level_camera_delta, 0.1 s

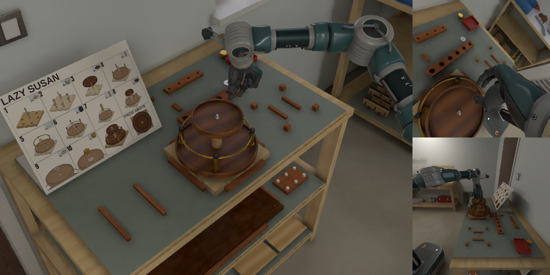R 80 850 1043, -22 96 -18, 53 27 81, 24, tips 15 27 124, 24 66 125, 6 66 125, -10 41 66, -21 40 59. Base. Camera 1066, 0 70 71, 100 0 0

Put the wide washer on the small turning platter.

R500491500500500500501t500500500i500500500m500500500r500499500l500499501 B500500500
